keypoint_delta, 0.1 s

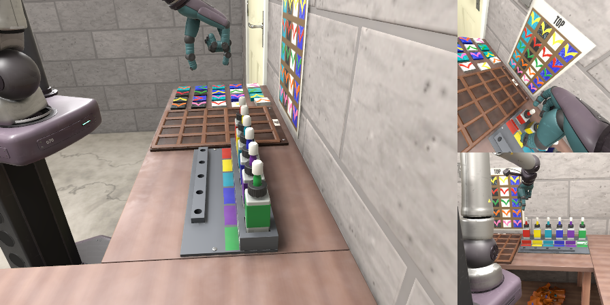R -47 143 696, -2 100 6, 91 0 42, 40, tips 15 9 125, 15 85 125, 7 43 74, -10 41 66, -22 39 60. Base. Camera 370, -2 47 88, 100 4 0

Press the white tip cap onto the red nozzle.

R498500500496499498504499502t500500500i500500500m500500500r500500500l500500500
